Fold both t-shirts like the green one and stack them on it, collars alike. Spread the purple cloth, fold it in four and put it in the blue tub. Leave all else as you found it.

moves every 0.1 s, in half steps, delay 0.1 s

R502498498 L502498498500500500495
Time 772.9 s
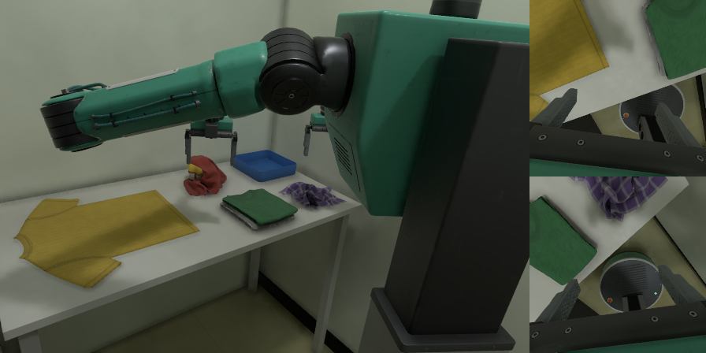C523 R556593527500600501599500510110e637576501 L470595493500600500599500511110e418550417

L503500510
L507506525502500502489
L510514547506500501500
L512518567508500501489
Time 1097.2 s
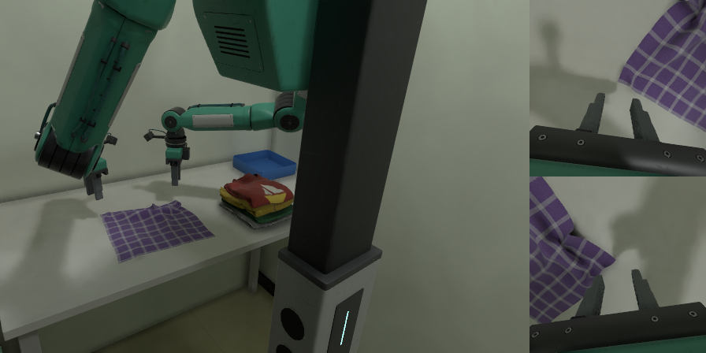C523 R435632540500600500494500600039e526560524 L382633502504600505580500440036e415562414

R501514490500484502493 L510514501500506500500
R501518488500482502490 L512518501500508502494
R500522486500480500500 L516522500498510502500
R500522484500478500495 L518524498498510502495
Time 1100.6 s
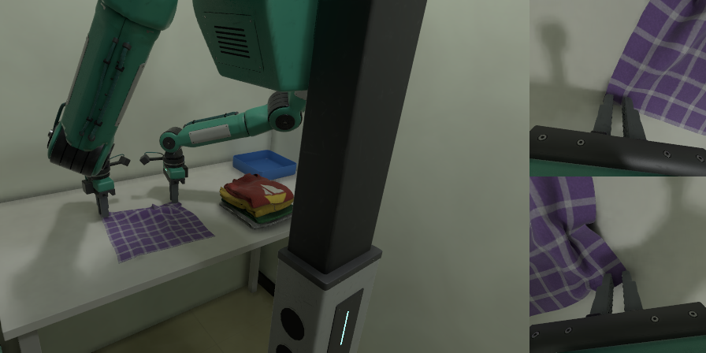C523 R434648535500600500455500589014e521560521 L387649502503600502568500427014e418562419

R503500512 L494500499
R503500512 L494500501
R501500510 L494500501
R503500506 L496500500
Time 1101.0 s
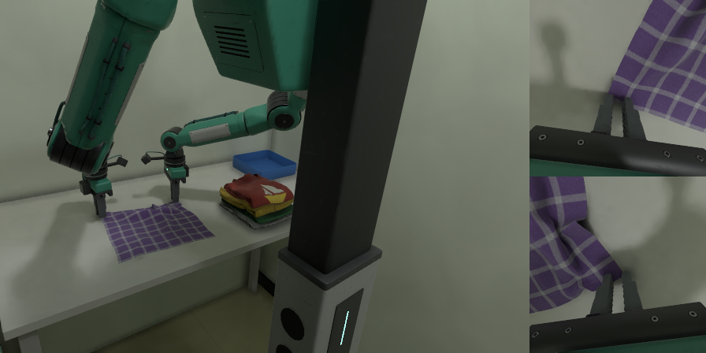C523 R434648538500600500455500589014e520559522 L385650502503600502568500427014e417562420

R502500502 L500500498
hold
hold
L502498500
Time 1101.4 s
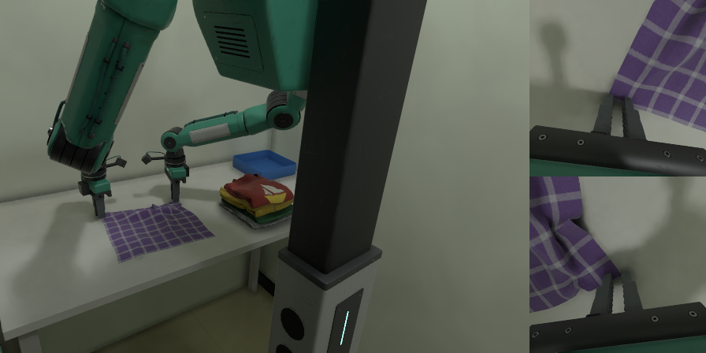C523 R434649539500600500455500589014e520559522 L384650502503600502568500427014e417562420

hold
L502496500
R502494500 L502490500
R502488500500498500503 L502484500500502500503
R502482500500494500500 L500478500502504500500
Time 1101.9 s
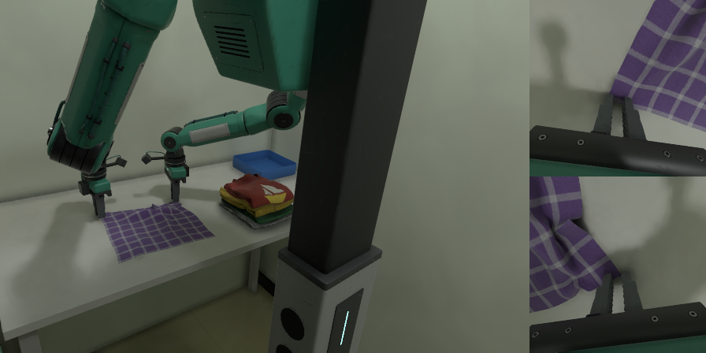C523 R434648539500600500455500589014e520559522 L384650502503600502568500427014e417562420

R504476500500490500512 L500474500502506500511
R504472500502488500500 L500470500502510498500
R504472500500486500510 L500470500502512498510
R502476500500486500500 L500474500502512498500
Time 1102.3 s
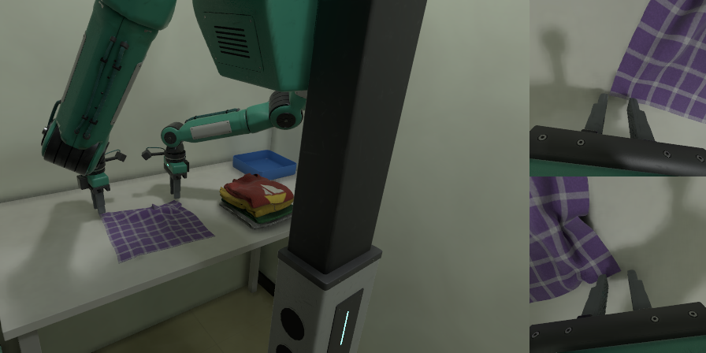C523 R434644539500600500450500586028e522559524 L384645502504600503565500424028e416561418

R504480500500488500500 L502482498500510500500
L500490498500506500500
R502496500500498500500
hold
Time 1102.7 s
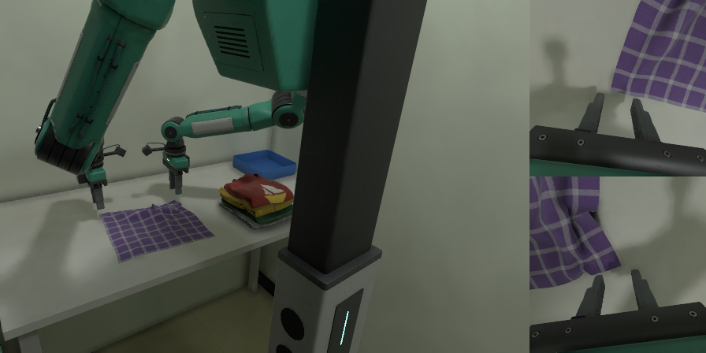C523 R435640539500600500443500582038e524558526 L384641502505600504559500419038e414561416

hold
R501502494 L504502501
R501508490 L506510501
R502516486 L506516501
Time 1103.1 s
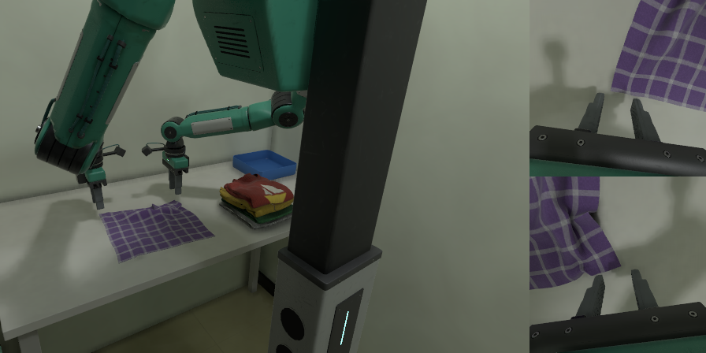C523 R434641538500600500442500582038e523558525 L384642502505600504559500419038e414561417

R502520486 L506520501500498502500
R502520484 L506522501
R500518482 L506522499
R500516486 L506516501
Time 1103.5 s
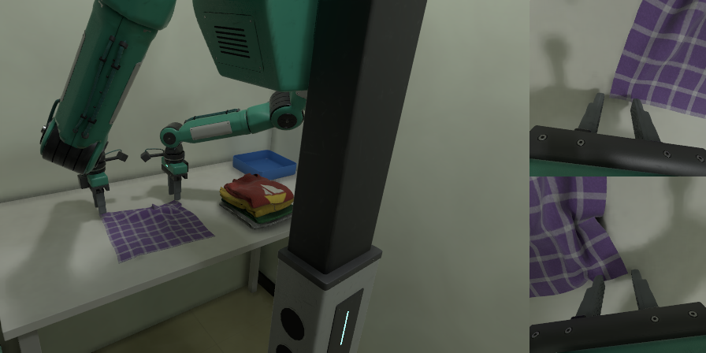C523 R434645535500600500443500582038e522559523 L385647503505600504560500420038e416561419

R501510490 L506512501
R501504496
hold
R502498500 L502498498
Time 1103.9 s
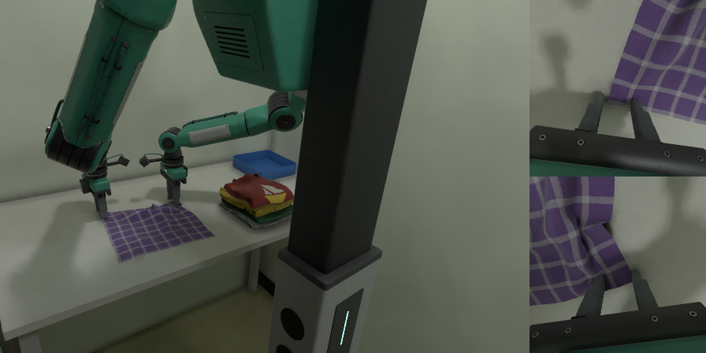C523 R434647533500600500442500582038e521560521 L386649503505600504560500420038e416561420

R502498498
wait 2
L502498500
R502500500 L502500500
R502504500 L502502500
R502504500 L502504500
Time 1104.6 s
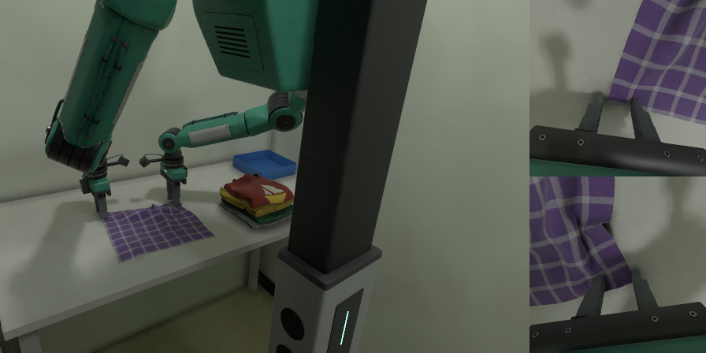C523 R434648533500600500443500582038e521560521 L386649503505600504560500420038e417561420

R502502500 L502504500
R502502500 L502502500
R502502498 L502502500
R502504498
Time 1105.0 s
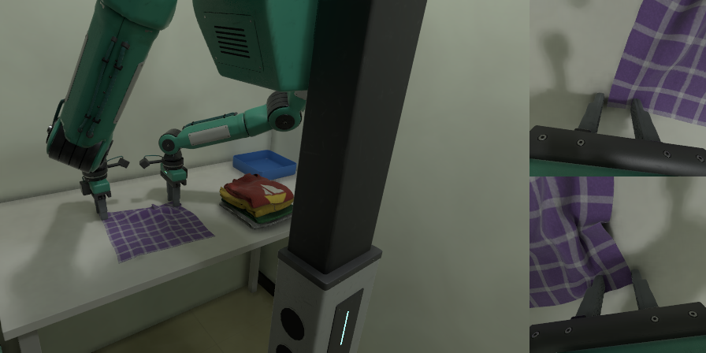C523 R434649533500600500443500582038e520560521 L385650503505600504560500420038e417561421

R502504500 L504502500
R502502500
R502504500 L502504500
hold
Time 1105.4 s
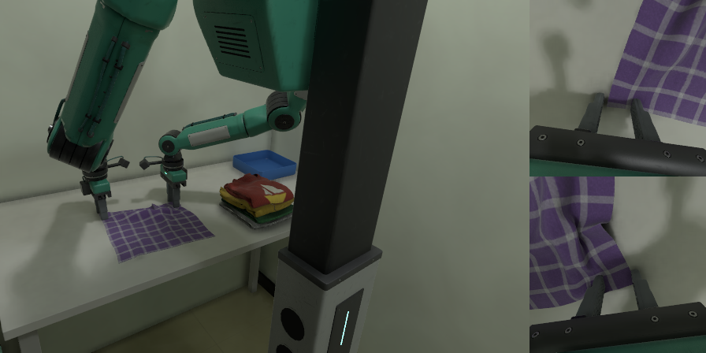C523 R434650533500600500442500582038e520559521 L385650503504600504560500420038e417561421

R504502501 L502504498
R505502507 L498502498
R505502511 L496504497
R505504511 L494504497
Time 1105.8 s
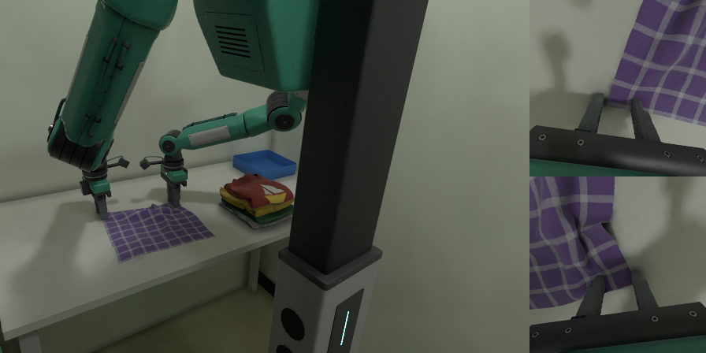C523 R434650534500600500442499582038e520559521 L385650503505600503560500420038e416561422

R505504511 L494504497
R505502511 L492504497500500502500
R506502513 L492502497
R506504513 L493504495
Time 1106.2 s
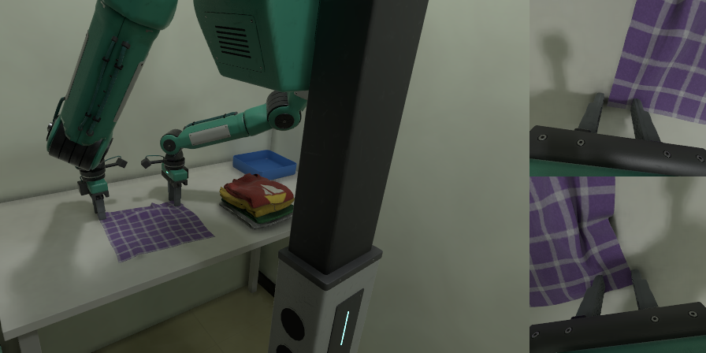C523 R434650536500600500442499582038e520559522 L383650503504600503560500420038e416560422

R506504513 L493504495
R507502511 L493504495
R507502509 L494502497
hold
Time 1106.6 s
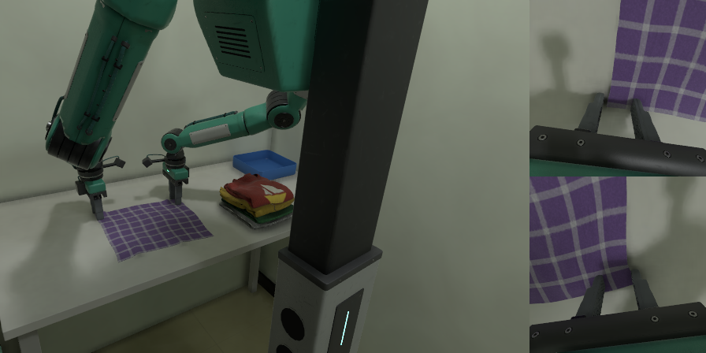C523 R435650538500600500442499582038e520558523 L382650503504600503560500420038e415560422

R504504501
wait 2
R504500501 L500500496
R504496501498500498500 L500496496
R504490500 L500492498500502502500
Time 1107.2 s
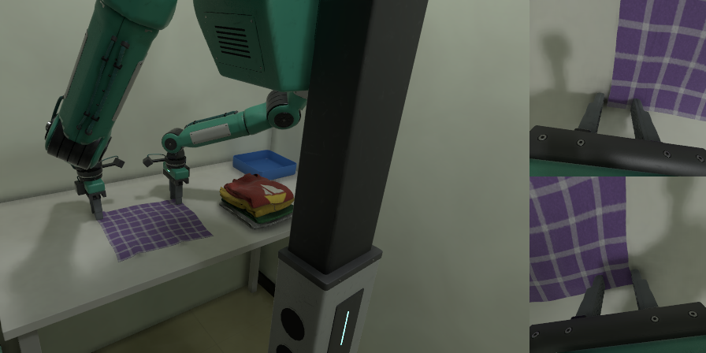C523 R435649539500600500442500582038e520558523 L382650502504600503560500420038e415560422

R502486500 L502486498
R502484500 L504484500
R502484502 L506486501
R500488502 L506488503
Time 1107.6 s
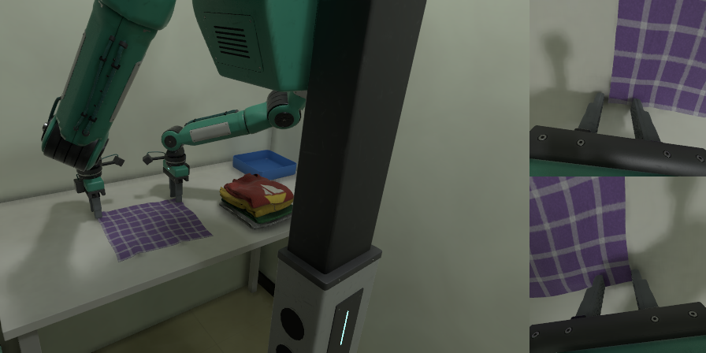C523 R435647539500600499442501582038e521558524 L381648502504600503559501419038e415560420

R498492502 L506492503
R498496500
hold
L502496500
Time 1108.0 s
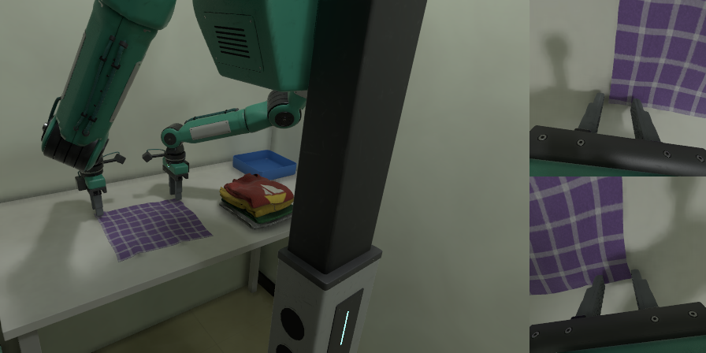C523 R434646540501600499442501582038e520558524 L382647503504600503559501419038e415560420

hold
hold
hold
L502500500
R500502502 L502502498
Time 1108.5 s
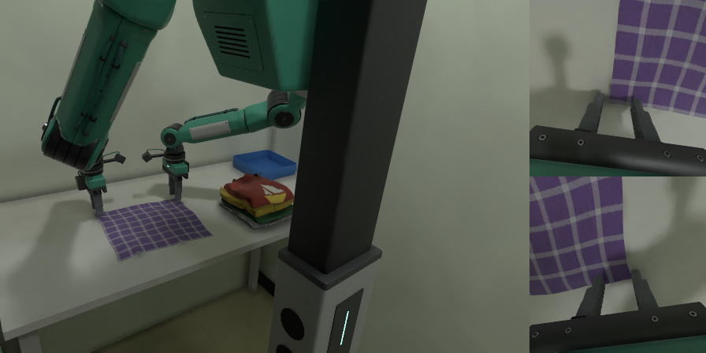C523 R434646540500600499442501582038e520558524 L382647503504600503559501419038e415560420

R499504504 L504504498
R498504502 L504504498
R500504502 L504504500
R502504500 L502504500
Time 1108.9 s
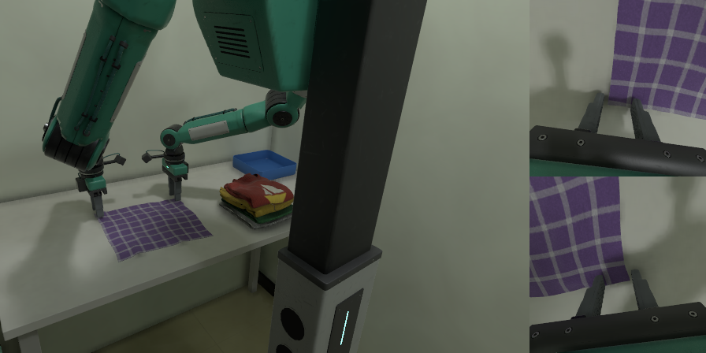C523 R434647541501600499442501582038e519557524 L383648503504600503559501419038e415560421

R502502500 L502504500
R502504500 L502502498
R502504500 L502502498
R502504498 L502504500
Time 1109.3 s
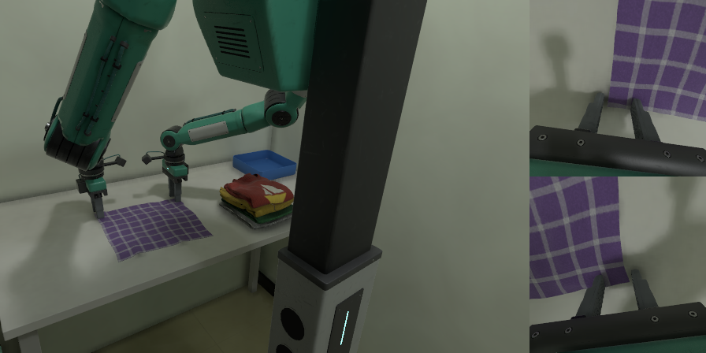C523 R433648541500600499442501582038e518557523 L383649503504600503559501419038e415560421

R502502498 L502504500
R502504498 L502504500
R504504498500500500495 L502504498500500500495
R506504497 L503504496
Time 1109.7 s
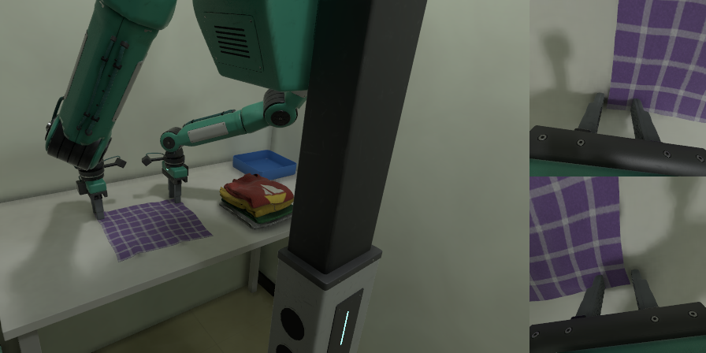C523 R433650540500600499442501582038e518557523 L383650503504600503559501419038e416560422

R506502497500500500491 L505504495500500500495
R505504495 L505504495
R505504495500500500495 L505504493500500500495
R507504495 L507504493
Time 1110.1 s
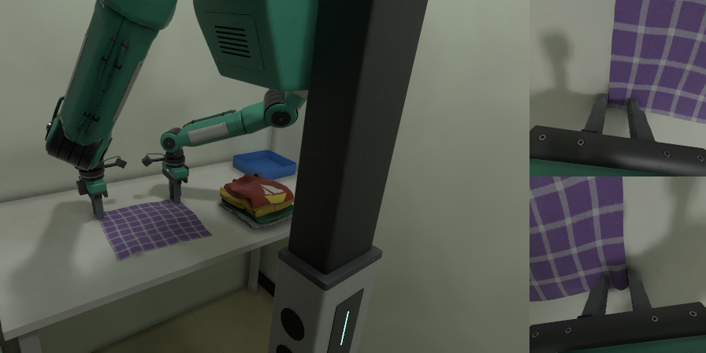C523 R434650540500600499442501582023e518557523 L383650503504600503559500419023e416560422

R507504495500500500495 L505504493500500500495
R507504495 L505504493
R507504495500500500495 L505504493500500500495
R507504493 L507504491
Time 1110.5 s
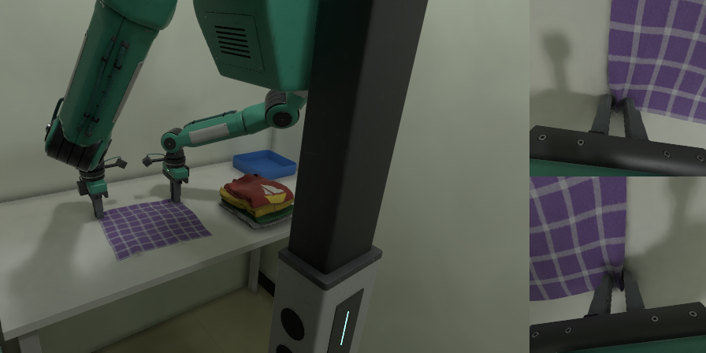C523 R434650539500600499442501582012e519558523 L384650502504600503559500419012e416561421

R509504493500500500494 L507504491500500500494
R511504489500500500494 L508504487500500500494
R511504491 L509504489
hold
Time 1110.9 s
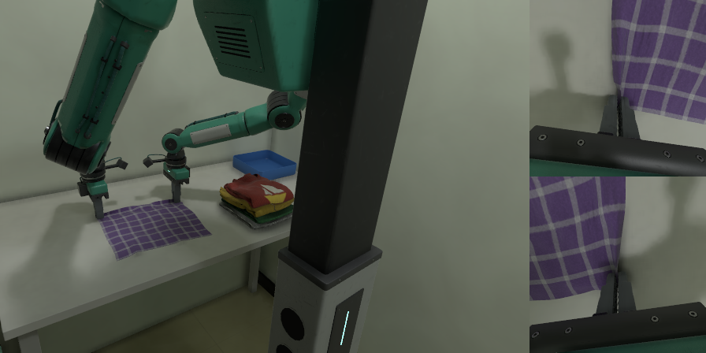C523 R435650538500600499442500582003e520559522 L385650500504600503559500419004e416561419

hold
hold
L504506498
hold
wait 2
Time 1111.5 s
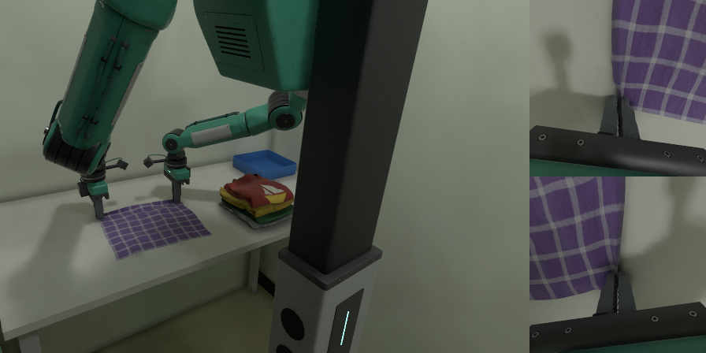C523 R436650537500600499442500582003e521559522 L385651500503600503559500419004e416562418

Le511504507
Le526510511
Le536514514
Le540516517
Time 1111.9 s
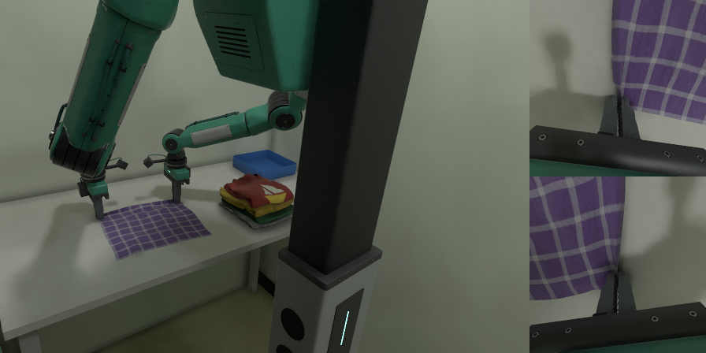C523 R436650537500600499442500582003e521559522 L385651500504600503559500419004e419563419

Le543514519
Le539510519
hold
hold
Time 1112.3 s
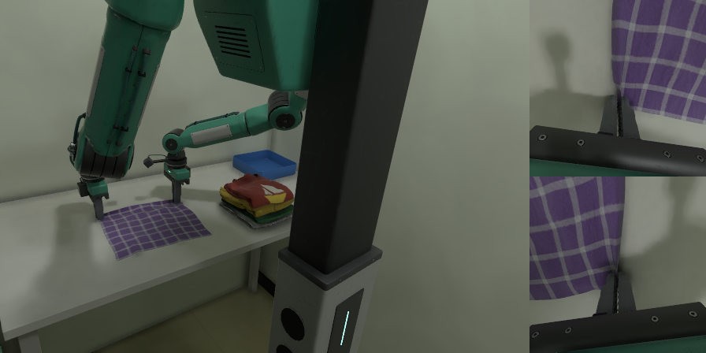C523 R436650537500600499442500582003e521559522 L385651500504600503559500419004e427566422

hold
R506494497 L503494496
R507482495 L505482491
R507466491502500500495 L507466489500500500495
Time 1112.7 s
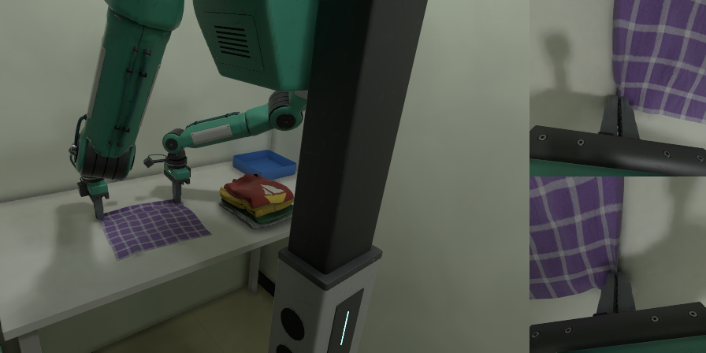C523 R436649537500600499442501582003e521559522 L385650500504600503559500419003e428566422

R510454487 L510454487
R514448480502500502500 L514448482502500500500e511510472
R515448478504500503500 L515450478504500501500
R519452473506500503500 L519452473506500503500
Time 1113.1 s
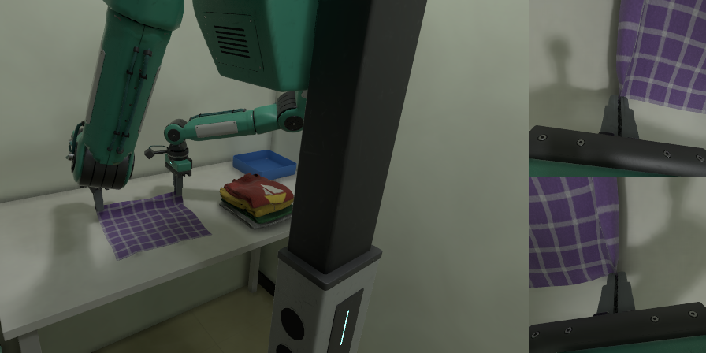C523 R438639534500600501442499582002e528561525 L387640497504600504559501419002e429568415

R520454469506500503500 L520456469507500505500
R524462465507500505500 L522464467507500505500
R524470463507500505500 L524470465507502505500
R529476460507500505500 L526476463507502505500
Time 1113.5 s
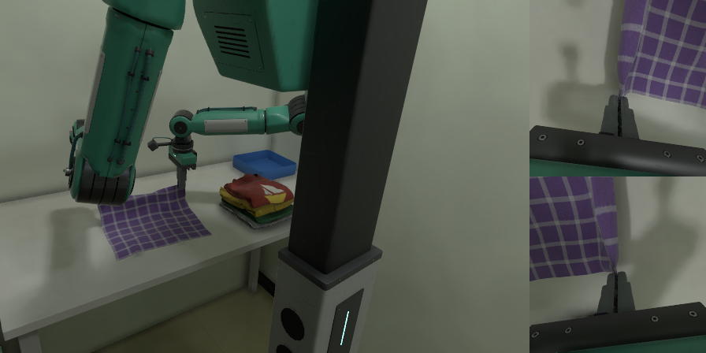C523 R443630526496600507442492581002e539563525 L392631489499600510558508419002e434571401

R529478458509500505500 L529480460509500505500
R533484456509500505500 L529484458509500505500
R533486454507500505500 L529488456509500505500
R533494454507500505500 L531494456509500505500e534502445
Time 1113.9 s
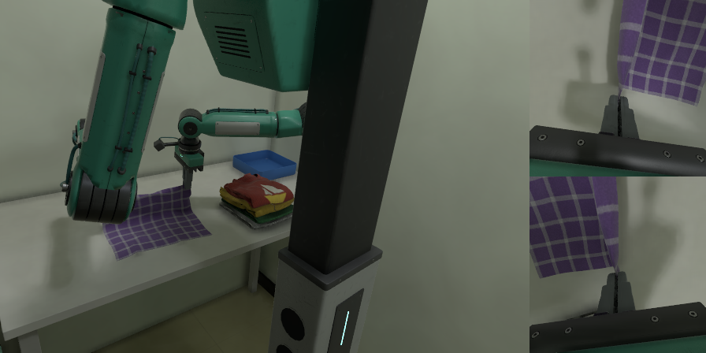C523 R449626518492599512443486581002e545565523 L397628482496599515558515420002e438572390

R531500456509500507500 L529500458509500507500
R531508456509500507500 L529508460509500507500
R531514456509500505500 L527514460509498507500
R527518460509500505500 L526518463509498505500
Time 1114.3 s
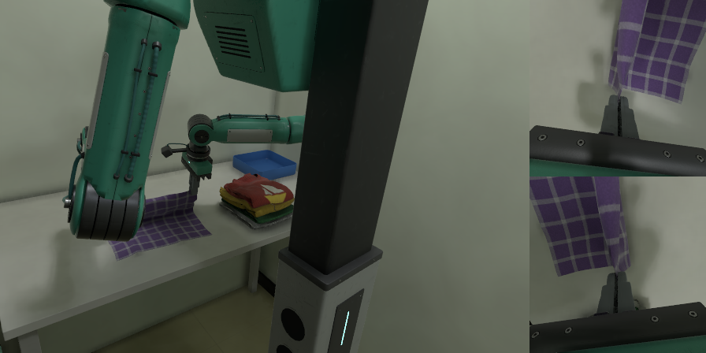C523 R456628507487597519444477579002e554568518 L404629472491597522557524421002e447572375

R524520465509500505500 L524520465507500505500
R521520471507500505500 L519518471505500505500
R515516478504500503500 L514514480504500503500
R511510489502500502500 L509508489
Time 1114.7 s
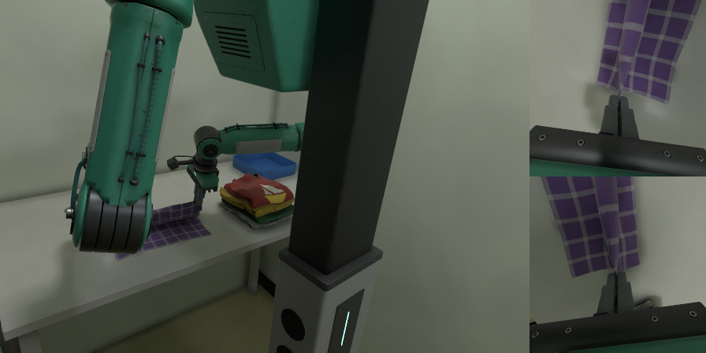C523 R460631501484596523445472578002e557570515 L408633466488596526556528422002e451570368

hold
hold
hold
hold
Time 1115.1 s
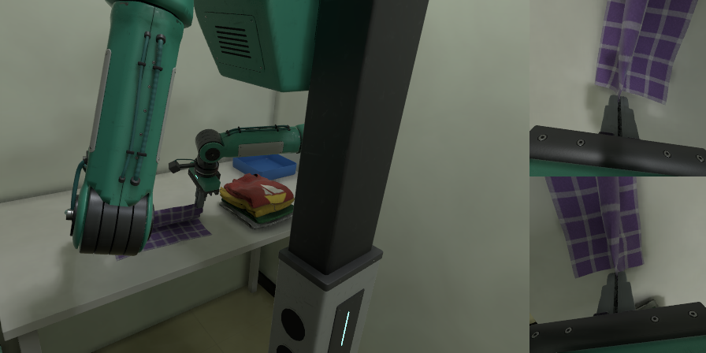C523 R461632501484596524445471578002e559570514 L408633465488596527556529422002e452570366

R502498498
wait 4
R503502496500500502500 L505504495502500502500
R507508491502500502500 L509508489
R510514487502500504500 L512514482502498502500e518496486
